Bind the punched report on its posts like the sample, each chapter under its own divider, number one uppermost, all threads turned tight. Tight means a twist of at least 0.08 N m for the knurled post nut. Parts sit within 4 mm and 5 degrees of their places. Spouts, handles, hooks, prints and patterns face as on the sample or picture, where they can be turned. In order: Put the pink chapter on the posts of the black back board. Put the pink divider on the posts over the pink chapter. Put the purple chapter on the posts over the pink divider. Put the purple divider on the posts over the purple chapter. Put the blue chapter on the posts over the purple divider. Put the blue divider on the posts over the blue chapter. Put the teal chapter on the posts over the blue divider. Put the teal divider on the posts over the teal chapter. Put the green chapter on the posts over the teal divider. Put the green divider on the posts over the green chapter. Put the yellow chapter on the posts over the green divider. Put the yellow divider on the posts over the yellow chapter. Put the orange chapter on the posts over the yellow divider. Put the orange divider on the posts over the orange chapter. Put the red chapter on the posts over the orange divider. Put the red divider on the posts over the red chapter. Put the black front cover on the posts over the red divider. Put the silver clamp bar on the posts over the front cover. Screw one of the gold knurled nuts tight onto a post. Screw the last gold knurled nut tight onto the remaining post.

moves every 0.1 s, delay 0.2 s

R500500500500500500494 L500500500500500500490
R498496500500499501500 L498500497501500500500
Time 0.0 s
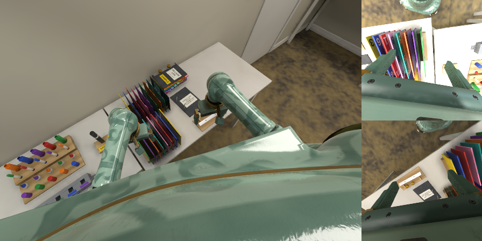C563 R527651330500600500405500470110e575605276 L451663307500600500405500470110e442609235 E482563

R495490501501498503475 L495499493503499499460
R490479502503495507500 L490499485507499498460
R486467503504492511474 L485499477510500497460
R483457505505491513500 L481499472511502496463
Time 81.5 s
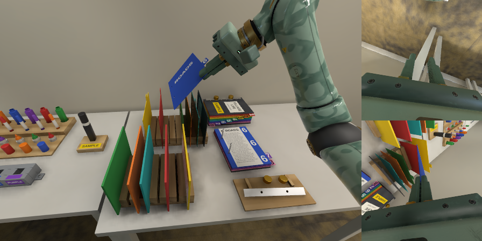C537 R517542355431565531430430490001e587567306 L450670272518595523403521488029e436615186 E488537

R547526491499499517500e521542462
R546529492499499516500e515540461
R544531493499500515500e509536462
R543533492498500514500e505532464
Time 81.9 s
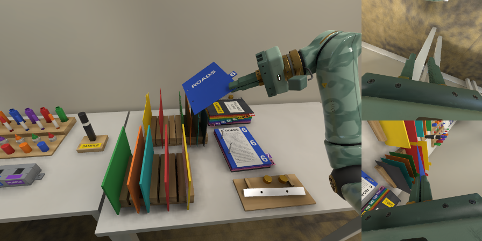C537 R537551352416546529450414489001e596584290 L450670272518595523403521488029e436615187 E488537

R541536491498500513500e503528466
R541538492498500512500e501524468
R539540492498501511500e500520470
R537542491497501510500e500517473
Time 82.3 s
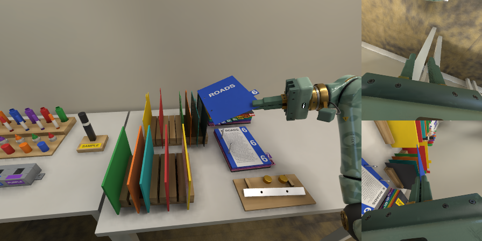C537 R554564348408528528468406491001e597596276 L450671272518595523403521488029e436615187 E488537

R534544491497501508500e500514476
R531544492497501507500e500510480
R524540493496502505500e499507484
R518534494497502504500e499505488
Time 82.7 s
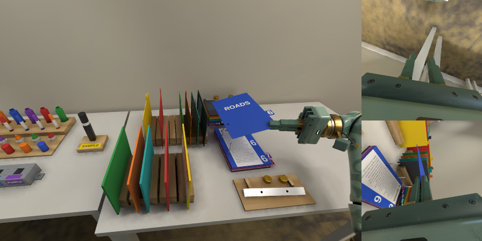C537 R569581345406516529481402494001e597601266 L450670272518595523403521488029e436615186 E488537

R511523495498501502500e500504493
R505513497498500501500e500502497
R502506499
hold
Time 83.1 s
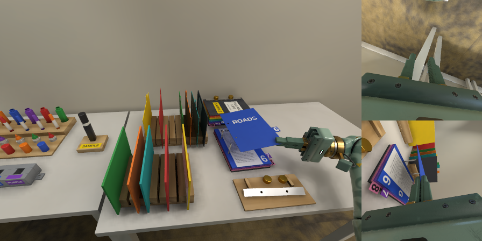C537 R576593343405512530486401498001e597603263 L450671272518595523403521488029e436615187 E488537

hold
hold
R495500498
R492500497
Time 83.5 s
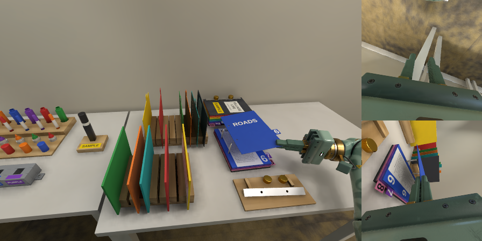C537 R577594343405513530486401499001e597603263 L450671272518595523403521488029e436615187 E488537

R490501497
R490501497
R492502497
R495503498
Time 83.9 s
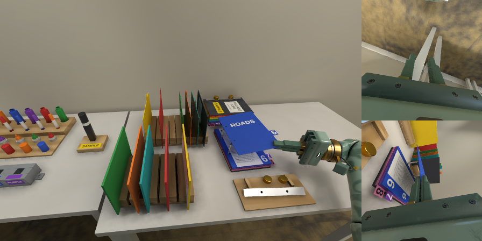C537 R573595342405513530486401499001e595605261 L450671272518596523403521488029e436615187 E488537

R498504499
R499504500
R500504500
R500505499
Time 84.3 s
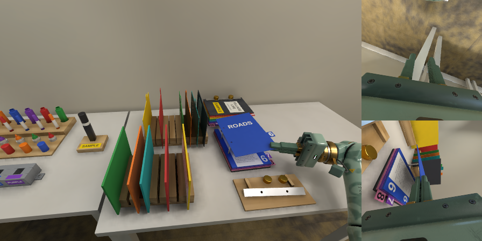C537 R571596341405513530486401499001e594606261 L450671272518595523403521488029e436615187 E488537

R500507499
R500507500
R500504500
hold
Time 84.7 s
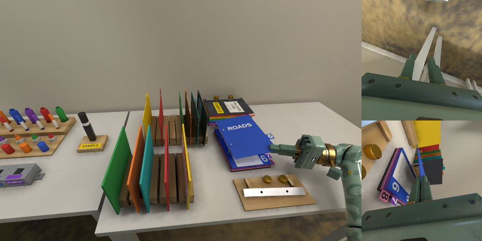C537 R572599341405513530487401499001e593606261 L450671272518595523403521488029e436615187 E488537

hold
hold
R500502500499500499500
R499505500498500497510
R499506501497500496500
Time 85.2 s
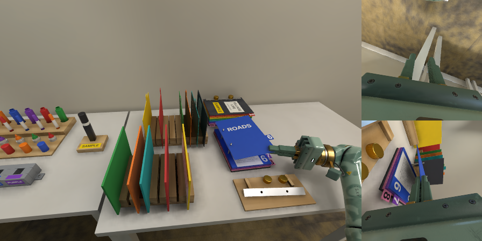C537 R572600341405513530486401499001e593606260 L450671272518595523403521488029e436615187 E488537

R500506501496500496527e500499502
hold
R500501500499500499500
hold
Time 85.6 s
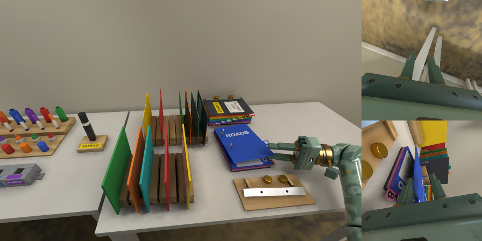C537 R571602342406519529481402504036e594606261 L450671272518595523403521488029e436615187 E488537

R500500499500500500526
hold
R502499499500500500509
R508499497
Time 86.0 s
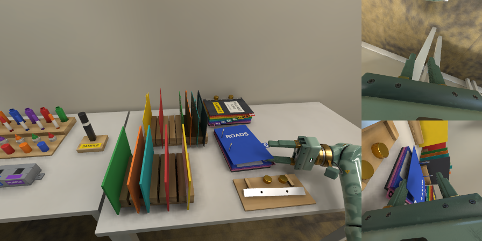C537 R571602341406519529481402504062e594606261 L450671272518595523403521488029e436615187 E488537

R515499495
R522499493
R525498492500500499494
R520495491499499497500
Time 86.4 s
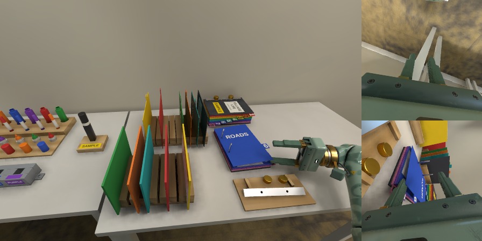C537 R577602340406519529481402504071e597604260 L450671272518595523403521488029e436615187 E488537

R509492490498498493485
R492487490497496489500e511493496
R478483490496494485485e509493499
R467480492496494483500e509491503
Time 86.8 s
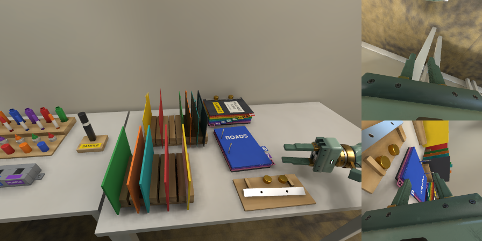C537 R581599336408529526472404506050e604600257 L449671272518596523403521488029e436615187 E488537

R461479493497494482486e510488508
R456479493498494482500e510486514
R454480494499494482496e509483521
R452481496500494482500e506480529
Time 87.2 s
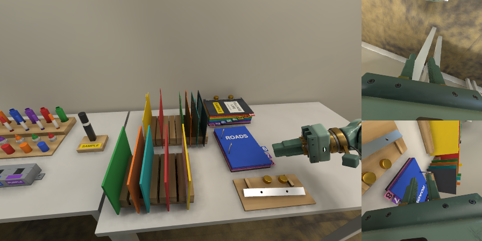C537 R565591333416552516448415507021e608596260 L450671272518596523403521488029e436615187 E488537

R451481497501494483500e502477535
R449481497502494483500e497475540
R449482497503495484500e491474544
R449484498504496485500e482476546
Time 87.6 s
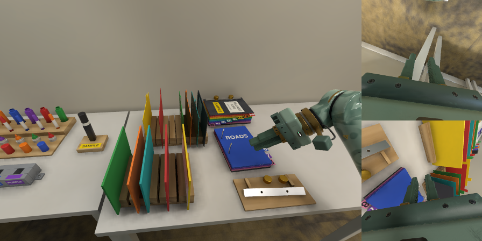C537 R545584332432572510427431501017e609586274 L450671272518596523403521488029e436615187 E488537

R449485499505497485500e474477547
R447486499507497485500e466476548
R446487498507497486500e459475546
R446489498507498486500e454473542
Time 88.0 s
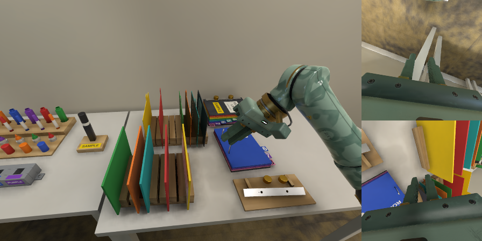C537 R524578331449585512414450493017e599576293 L450671272518596523403521488029e436615187 E488537

R447490498508500486500e449470538
R446492497509501486500e446469533
R446494497510502486500e442468528
R446497496510503486500e439466521
